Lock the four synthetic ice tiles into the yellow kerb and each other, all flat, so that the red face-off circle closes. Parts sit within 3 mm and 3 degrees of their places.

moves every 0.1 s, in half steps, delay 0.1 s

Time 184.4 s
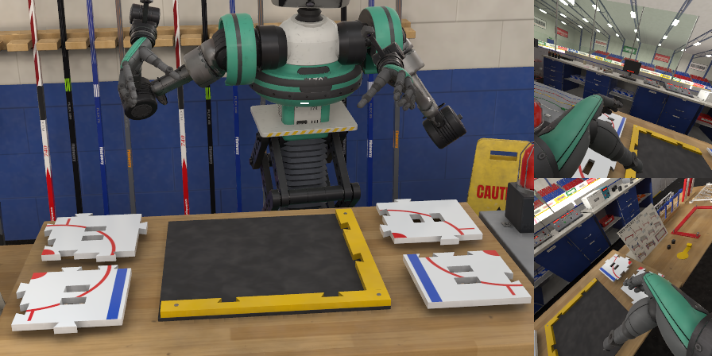C521 R432610688559560446422526443096t515488623i521606624m504606625r487607622l472604602e407642780 L562620685447551432437530572096t515512623i521394624m504394625r487393622l472396602e620664773

hold
R499492501e508510483 L508500500500498492500e441534510
R499480501e522520454 L516496501501498484500e334570529
R499472501e531518441 L492470503500502503500e271552528
R497476500e534514444 L482466502499502513500e318510520
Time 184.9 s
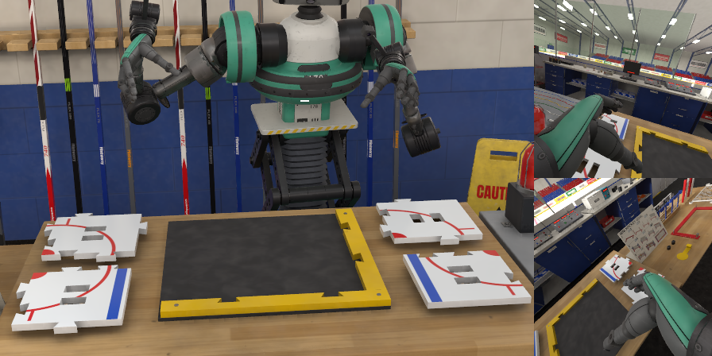C521 R432607689559560446422526443096t515488623i521606624m504606625r487607622l472604602e409644775 L565619686450554432438533571096t515512623i521394624m504394625r487393622l472396602e604672775

R499492499e533518451 L490484499e393496514
Re521516470 Le452500507
hold
hold
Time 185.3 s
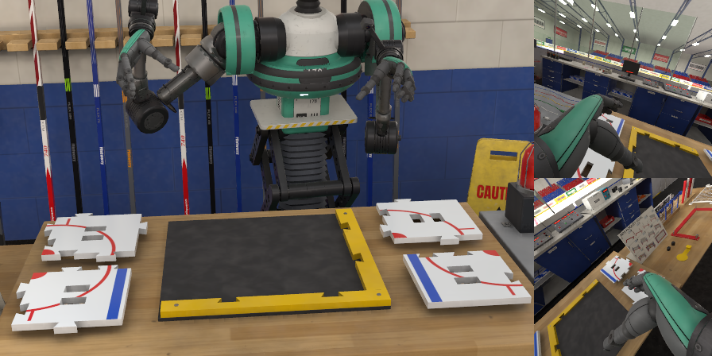C521 R432606688559560446422526443096t515488623i521606624m504606625r487607622l472604602e415647765 L562616685447551432437530572096t515512623i521394624m504394625r487393622l472396602e577673778

hold
hold
B504500498
B511499496
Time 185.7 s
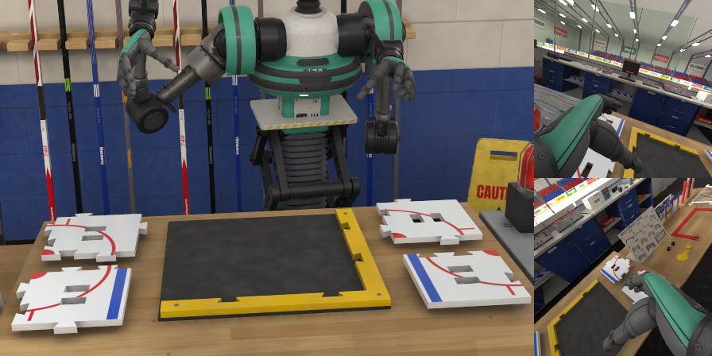C521 R432606688559560446422526443096t515488623i521606624m504606625r487607622l472604602e415647765 L562616686447551432437530571096t515512623i521394624m504394625r487393622l472396602e577673778

B519499493
L500504492 B527498491
R501502493 B533498488
B537497487
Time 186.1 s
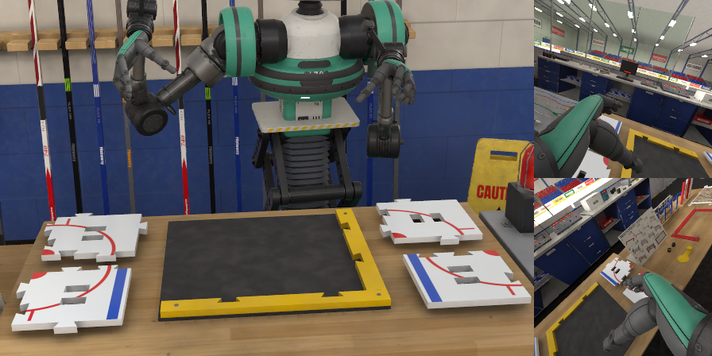C521 R431605682558560445421526445096t515488623i521606624m504606625r487607622l472604602e415647760 L561616676446550433439530573096t515512623i521394624m504394625r487393622l472396602e578673769

B539497486
B541497485
B541497485
B539497486
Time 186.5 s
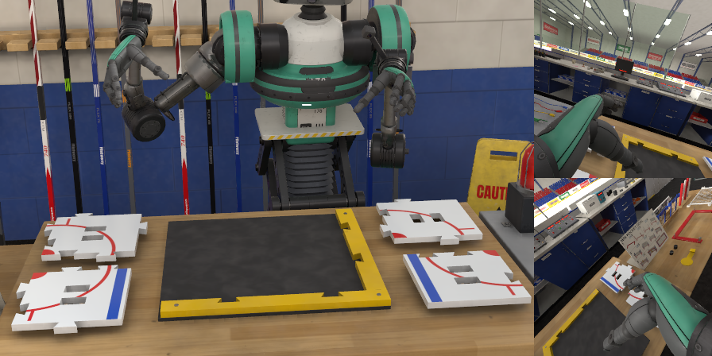C521 R427606668556560443418526448096t515488623i521606624m504606625r487607622l472604602e415647747 L557616657443551436442530575096t515512623i521394624m504394625r487393622l472396602e578673750

B535497487
B530498489
B524498491
B517499494
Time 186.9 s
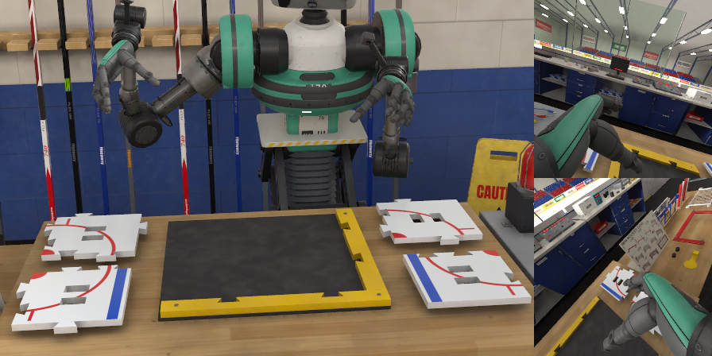C521 R424606657553560441417526451096t515488623i521606624m504606625r487607622l472604602e415647736 L553616640440551438445530578096t515512623i521394624m504394625r487393622l472396602e578673733

B509500497
hold
hold
hold
